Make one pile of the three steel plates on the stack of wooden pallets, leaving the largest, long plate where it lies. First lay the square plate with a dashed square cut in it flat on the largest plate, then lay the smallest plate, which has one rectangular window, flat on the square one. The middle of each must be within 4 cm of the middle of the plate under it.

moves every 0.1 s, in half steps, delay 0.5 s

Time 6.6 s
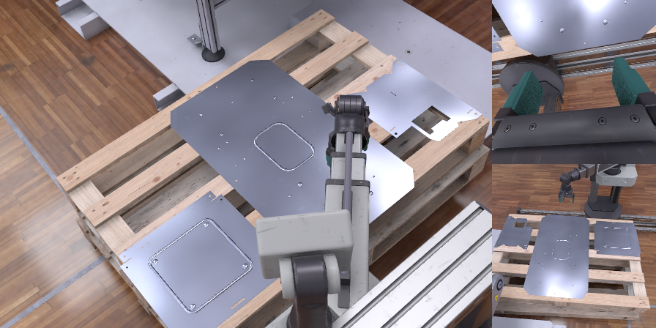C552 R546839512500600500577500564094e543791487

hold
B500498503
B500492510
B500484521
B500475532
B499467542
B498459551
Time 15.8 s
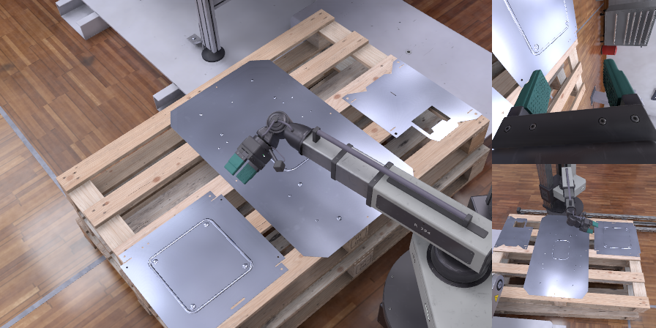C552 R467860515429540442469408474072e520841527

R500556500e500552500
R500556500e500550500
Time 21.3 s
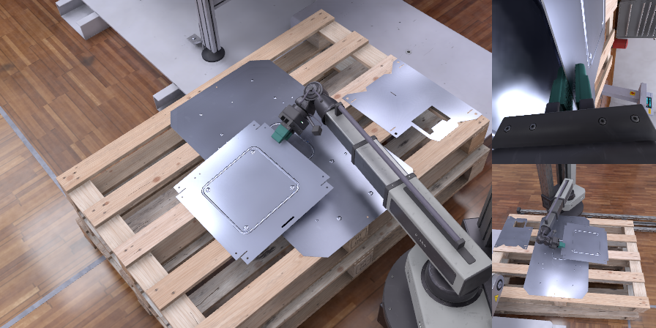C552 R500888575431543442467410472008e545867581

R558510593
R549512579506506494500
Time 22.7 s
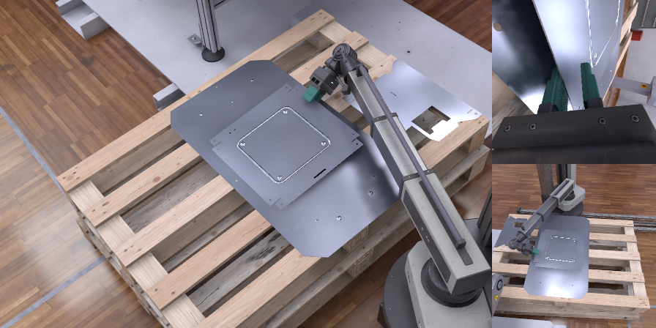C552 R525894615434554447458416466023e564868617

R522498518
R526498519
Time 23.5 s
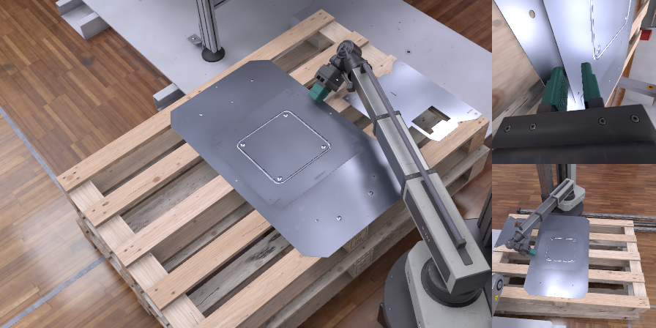C552 R531895620436557448456418465022e569868621

R476496508506512508540
R451490517512526517540
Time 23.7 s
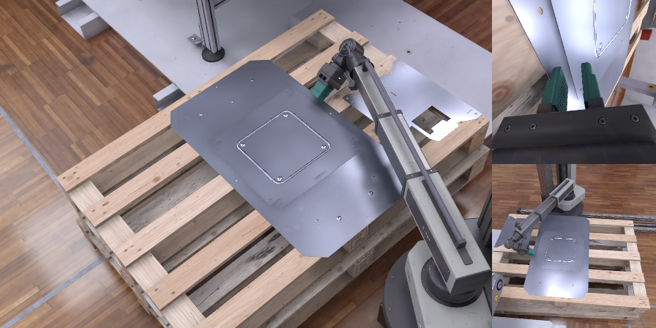C552 R532895621436557448456418465022e569867622

R420478532519544529540
R404462544522558538540
R400442556524574547540
R411424565520584552539
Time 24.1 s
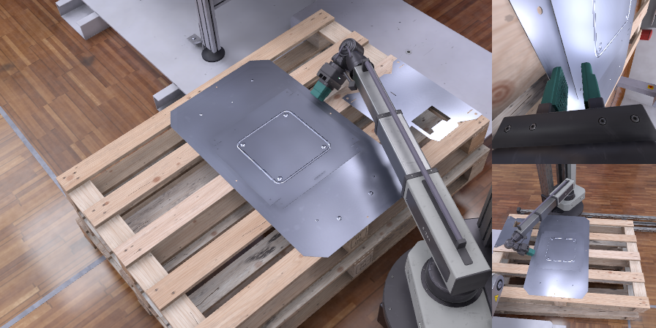C552 R532895621436557448456418465022e569867621

R435414568514590555500
R464412567506592555500
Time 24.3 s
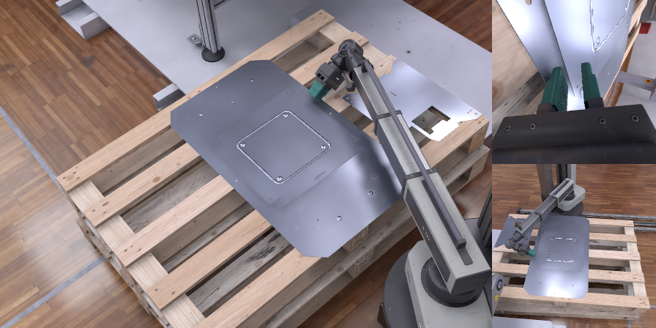C552 R526894622428554457458416465022e567867618

R497420561500594552500
R527434556496596548500
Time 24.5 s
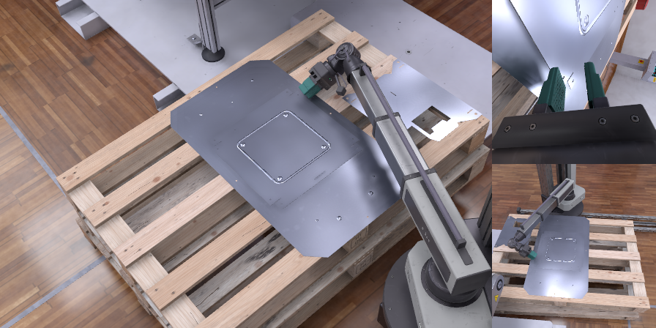C552 R519891626418549471461415466033e566867616

R558454544495602537500
R583474532498606526500
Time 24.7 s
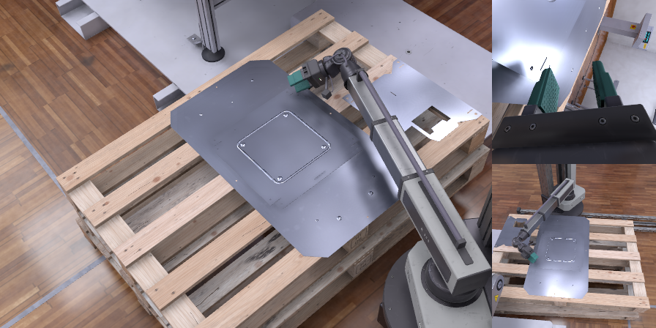C552 R508883633405532503468410471056e561867606

R609488507499608513500
R628496487500608506500
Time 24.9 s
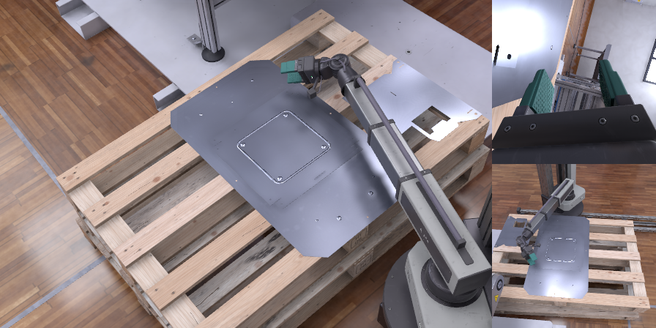C552 R505875639406516531476405478069e558867599

R637502457497606506500
R644508432493606510500
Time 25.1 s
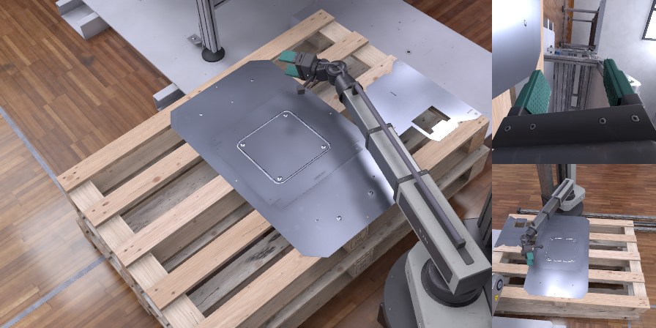C552 R508870644418504557485402486072e556868591

R638524407486600520500
R627542395480594527500
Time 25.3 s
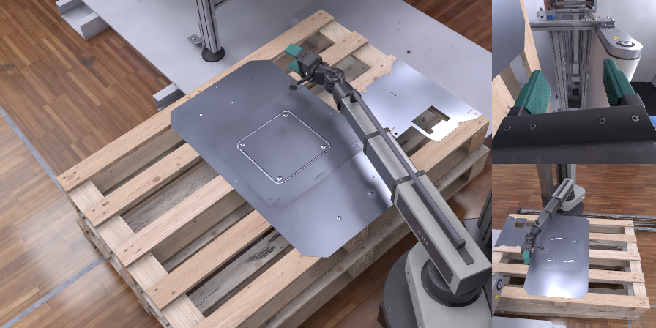C552 R516868647442501581487401492072e554867582

R611556380474586530500
R596562373472580529500
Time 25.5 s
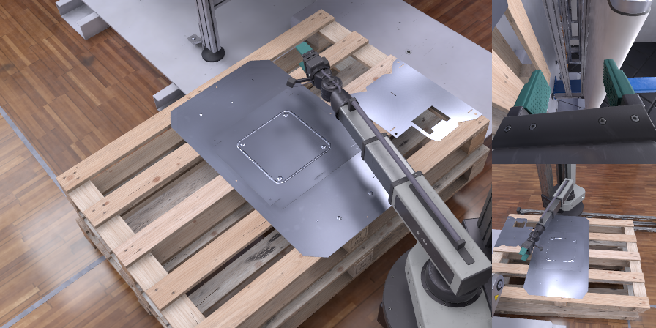C552 R528868646472500596487401496072e552868574

R576562371471572525500
R559556380472562521500
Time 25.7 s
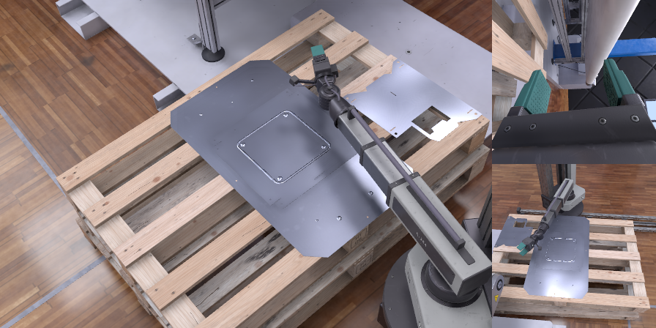C552 R542868639504502600490400502072e551868566

R541546398475550515500
R528532424482536510500
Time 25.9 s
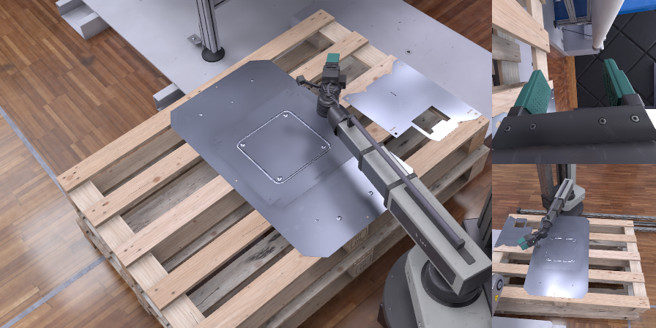C552 R551871632525508596499400508072e550868563

R514518459489520506500
R507508481494510503500
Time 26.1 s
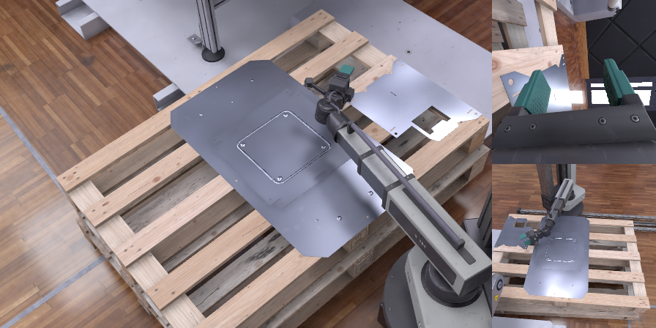C552 R560877620547519586511402515072e549868556

R501504496
hold
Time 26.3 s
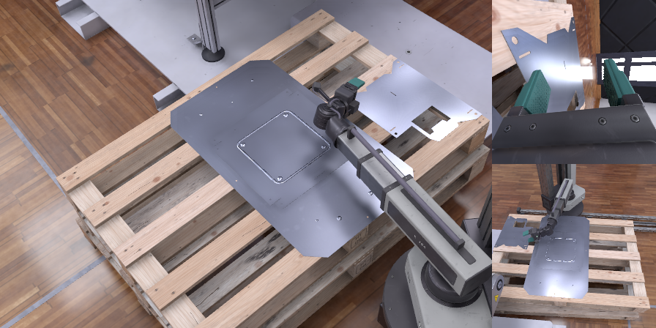C552 R567883606564532570523405521072e549868550

hold
R510514507493500507500
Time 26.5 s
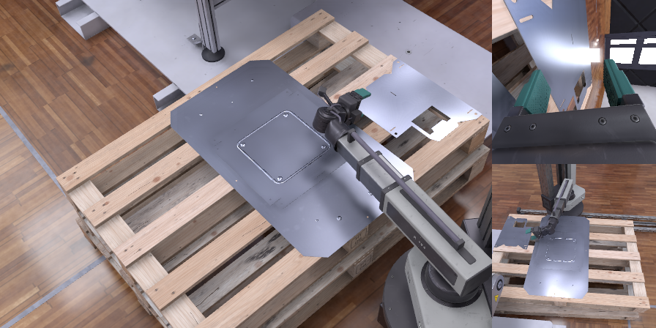C552 R570885600570537561528407523072e549868549

R519528515488500513500
R525536521485500519500
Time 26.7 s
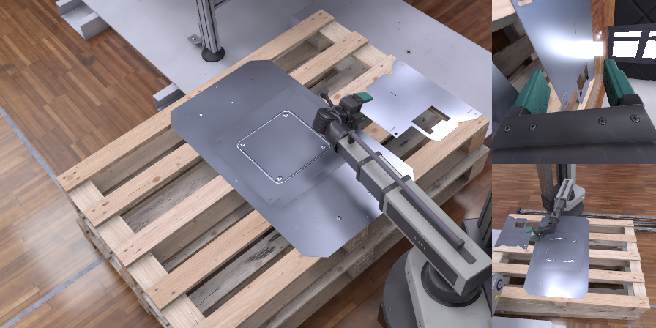C552 R570886599571538559529407524072e549868549

R523534519486500517500
R523530519488500516500
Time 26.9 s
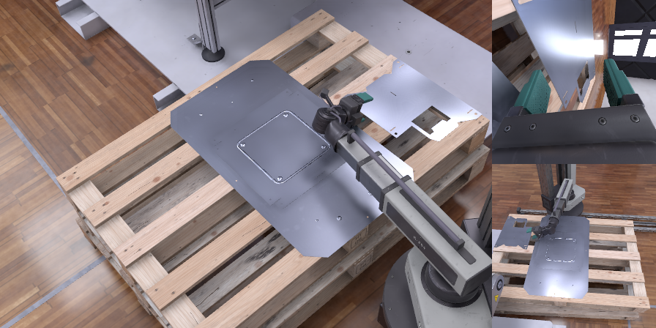C552 R570886599571538559530408524072e548868549

R527530520488500516500
R533530526486500517500
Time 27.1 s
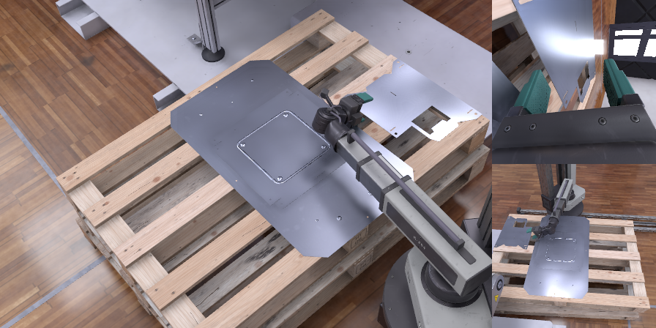C552 R570887599571539558530408525072e549868549

R535528527488500516473
R523506519497500503500
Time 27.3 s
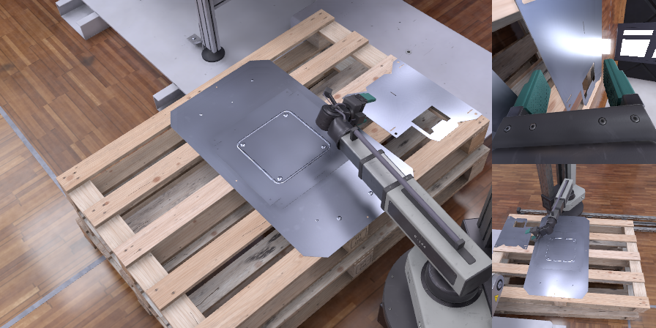C552 R573890601569546556536411530072e552868552

R509480505508500488460
R496460496518500478460
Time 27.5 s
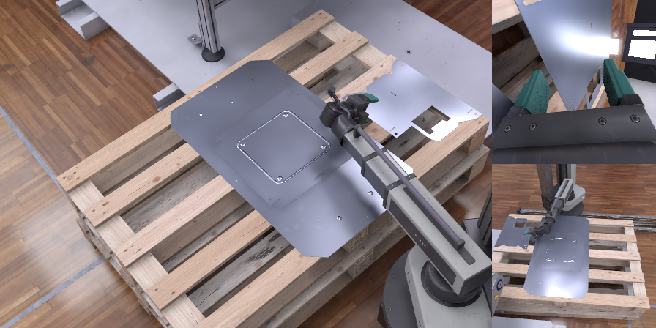C552 R575893603566552554540415533072e555868554

R493452493521500475460
R493464496515498481468
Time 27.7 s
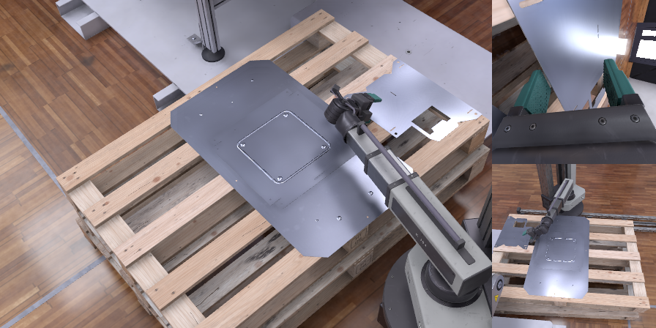C552 R578896605563558552545418537072e558868557

hold
R500496500501500499500
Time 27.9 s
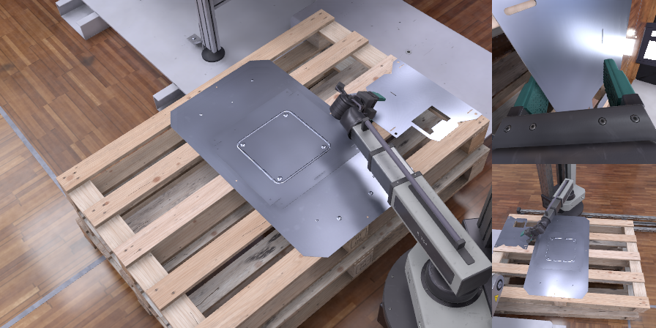C552 R581897608561561550547421539072e561868560

R499500499500500500465
hold
